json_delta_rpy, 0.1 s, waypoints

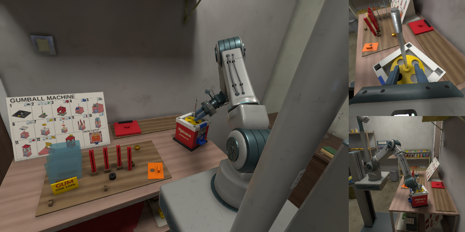R 560 -165 168, 23 71 -67, 95 -31 0, 41. Base. Camera -167 377 615, 78 -43 -45, -44 -89 9

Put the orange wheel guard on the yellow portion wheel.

{"arm": {"position": {"x": 0.0, "y": 0.0, "z": 40.0}, "rotation": {"roll": -0.1, "pitch": -0.2, "yaw": 0.4}}}
